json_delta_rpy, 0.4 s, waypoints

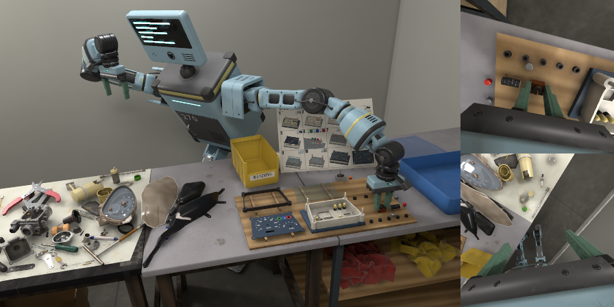R 393 -179 376, 0 0 -100, 0 -100 0, 110. L 145 862 30, -1 0 -100, 70 -71 -1, 25. Base. Camera 1243 1065 792, -70 -55 -46, -59 81 -7

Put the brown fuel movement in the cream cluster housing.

{"left": {"position": {"x": 0.5, "y": -1.4, "z": 5.0}, "grip": 0.00}}
